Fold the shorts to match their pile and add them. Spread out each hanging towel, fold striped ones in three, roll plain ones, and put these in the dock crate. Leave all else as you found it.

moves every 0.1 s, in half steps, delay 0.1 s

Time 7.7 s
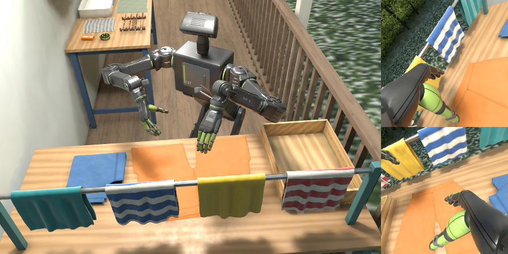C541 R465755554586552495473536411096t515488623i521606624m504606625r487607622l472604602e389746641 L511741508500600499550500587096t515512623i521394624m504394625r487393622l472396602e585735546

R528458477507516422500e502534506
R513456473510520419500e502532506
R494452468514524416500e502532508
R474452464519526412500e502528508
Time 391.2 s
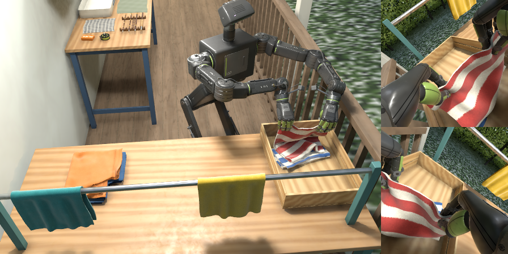C541 R615785572511599492509491401000t515534623i521547625m505544624r488546621l472549609e533730579 L654786571482598491525514596000t515461625i522449626m507449626r488453622l472451609e667747673

hold
hold
hold
hold
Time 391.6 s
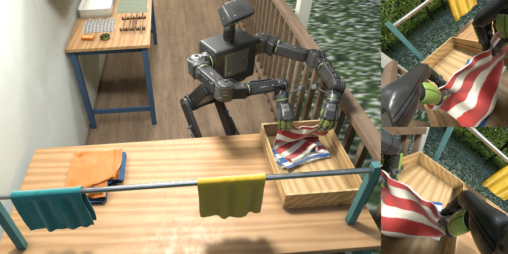C541 R615785572511599492509491401000t515534623i521547625m505544624r488546621l472549609e533730579 L654785571483598490525514596000t515461625i522449626m507449626r488453622l472451609e667747673

hold
hold
hold
hold
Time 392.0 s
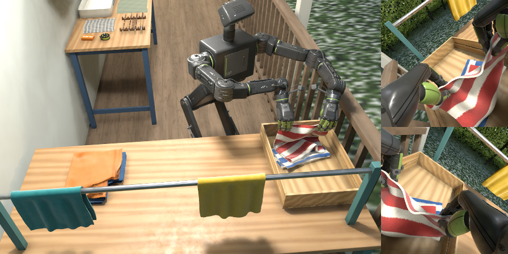C541 R615785572511599492509491401000t515534623i521547625m505544624r488546621l472549609e533730579 L654785571482598490526514596000t515461625i522449626m507449626r488453622l472451609e667747673

hold
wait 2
R494500508500498500500 L497500509498498501500
R493504517497498499500 L495504518
R494508527496498499500 L494508529496496501500
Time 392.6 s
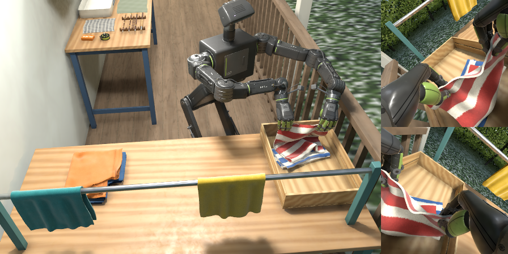C541 R614786573511599492510491401000t515534623i521547625m505544624r488546621l472549609e533730579 L654786573482598489525515596000t515461625i522449626m507449626r488453622l472451609e668748676

R493512538496496499500 L494510533494494502500
R494512540496494499500 L494512535496492499500
R493510538494494502500 L494510535496492499500
R491510538494496502500 L494510533494494502500
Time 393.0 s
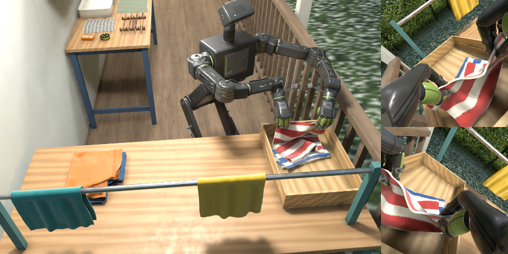C541 R614789581511599488513487402000t515534623i521547625m505544624r488546621l472549609e535732579 L653789580483597485519519596000t515461625i522449626m507449626r488453622l472451609e671749686

R492510540496496499500 L493510531494494502500
R494510540496496499500e518498509 L492508530496494501500
R494510540494494500500e520498511 L492508530498494501500
R492508540494494500500 L494506529497492499500
